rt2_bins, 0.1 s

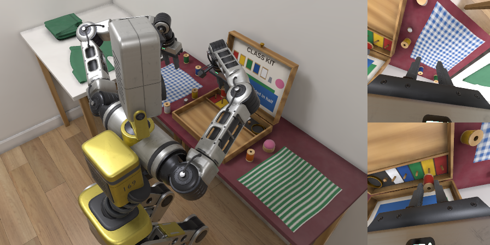R 514 75 97, 21 -2 -98, 6 100 -1, 27. L 407 284 162, 19 5 -98, -23 97 0, 40. Base. Camera -286 -614 934, 45 55 -70, 75 -66 -3

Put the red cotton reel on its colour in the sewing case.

0 129 138 124 128 128 128 202 128 128 128 128 128 128 162 128 128 128
